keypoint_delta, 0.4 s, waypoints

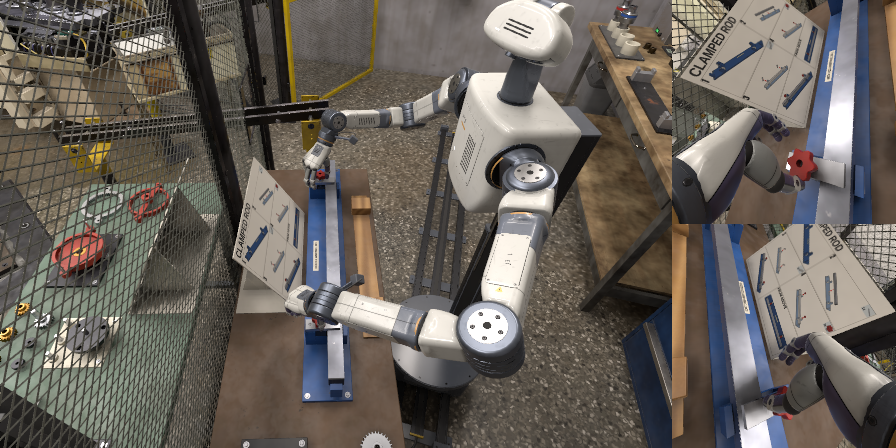R -58 878 1062, 0 100 0, -63 0 -77, 58, tips 19 6 125, 23 79 125, 6 80 125, -10 40 66, -21 40 59. L -66 878 513, 0 100 0, 65 0 -76, 65, tips 16 1 124, 24 -79 126, 6 -79 125, -10 -40 66, -22 -39 60. Base. Camera 985, 0 72 69, 100 -1 0

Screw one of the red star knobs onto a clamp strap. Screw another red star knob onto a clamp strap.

R473501503491500494513500505t496511500i500500500m500500500r500500500l500500500 L502500528488501519510500480t497477499i500500500m500500500r500500500l500500500 B500500500
